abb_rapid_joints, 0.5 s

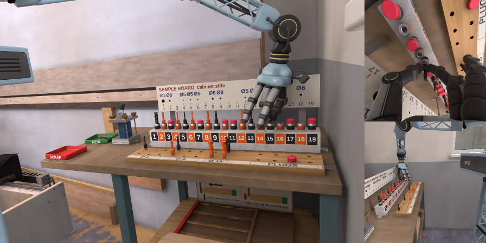R joints 42 74 -41 61 54 68 137, 513 -713 120, 10 15 -98, -72 69 3, 7, tips 0 -16 175, 30 99 175, 0 13 177, -30 99 175. Torso joints 676. Base. Camera -398 -556 311, 97 16 -20, 14 -98 -10
MoveAbsJ [41.6,74.4,-41.4,60.9,54.3,67.9,137.5], vmax, fine, tool0;
g_MoveTo 6.7;
Set_thumb [0.0,-16.5,174.6];
Set_index [30.3,99.3,174.9];
Set_middle [0.0,13.5,176.9];
Set_ring [-30.3,99.1,175.1];
Set_torso [676.1];
Set_base [0.0,0.0,0.0];

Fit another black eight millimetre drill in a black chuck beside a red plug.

MoveAbsJ [41.7,74.8,-41.2,60.8,54.5,67.4,137.4], vmax, fine, tool0;
g_MoveTo 0.0;
Set_thumb [0.0,-9.5,172.1];
Set_index [30.3,99.1,175.1];
Set_middle [0.0,2.4,172.4];
Set_ring [-30.3,98.9,175.2];
